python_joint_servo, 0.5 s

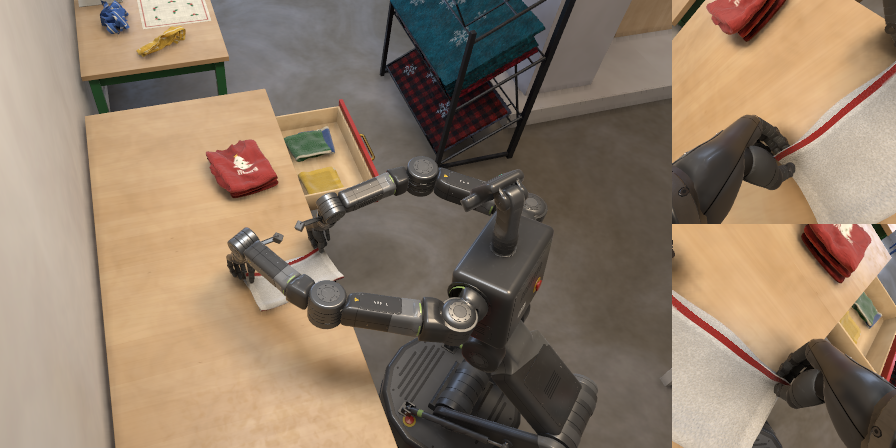R joints 100 -7 -92 57 75 -87 87, 566 106 808, -34 14 -93, 86 -35 -37, 3, tips 15 38 124, 21 57 126, 4 56 125, -12 55 121, -27 57 109. L joints 102 33 -100 43 105 -69 -24, 670 323 809, -29 18 -94, -80 50 34, 13, tips 15 -33 124, 21 -60 125, 4 -61 125, -13 -61 121, -28 -62 109. Torso joints 174. Base. Camera -60 1062 2383, 32 -53 -78, -82 -57 6
right.servo_j([1.738, -0.124, -1.608, 0.992, 1.315, -1.519, 1.516])
right.gripper.move(0.003)
right.move_thumb(0.015, 0.038, 0.124)
right.move_index(0.021, 0.057, 0.126)
right.move_middle(0.004, 0.056, 0.125)
right.move_ring(-0.012, 0.055, 0.121)
right.move_little(-0.027, 0.057, 0.109)
left.servo_j([1.788, 0.568, -1.748, 0.746, 1.829, -1.212, -0.419])
left.gripper.move(0.013)
left.move_thumb(0.015, -0.033, 0.124)
left.move_index(0.021, -0.060, 0.125)
left.move_middle(0.004, -0.061, 0.125)
left.move_ring(-0.013, -0.061, 0.121)
left.move_little(-0.028, -0.062, 0.109)
torso.move(0.174)
base.move(0.000, 0.000, 0.000)

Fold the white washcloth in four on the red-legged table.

right.servo_j([1.750, -0.125, -1.597, 0.962, 1.321, -1.525, 1.485])
right.gripper.move(0.024)
right.move_thumb(0.015, 0.029, 0.124)
right.move_index(0.021, 0.065, 0.125)
right.move_middle(0.004, 0.065, 0.125)
right.move_ring(-0.012, 0.067, 0.122)
right.move_little(-0.027, 0.067, 0.109)
left.servo_j([1.792, 0.525, -1.737, 0.675, 1.835, -1.235, -0.445])
left.gripper.move(0.030)
left.move_thumb(0.015, -0.025, 0.124)
left.move_index(0.021, -0.069, 0.125)
left.move_middle(0.004, -0.069, 0.125)
left.move_ring(-0.013, -0.070, 0.122)
left.move_little(-0.027, -0.072, 0.109)
